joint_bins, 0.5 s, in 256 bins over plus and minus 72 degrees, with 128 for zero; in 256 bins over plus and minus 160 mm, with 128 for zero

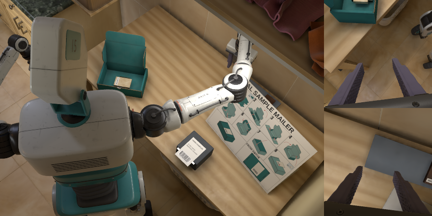R joints 98 78 -110 56 95 -77 24, 416 -689 128, 5 -7 -100, -71 -70 1, 67. L joints 54 35 -48 89 80 -93 -55, 495 128 122, -5 -42 -91, -99 12 0, 62. Torso joints 399. Base. Camera -463 -167 1430, 48 -10 -87, -16 -99 2

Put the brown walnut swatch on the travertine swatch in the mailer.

122 136 132 107 133 130 114 133 128 128 128 128 128 128 128 123 128 128 128 128
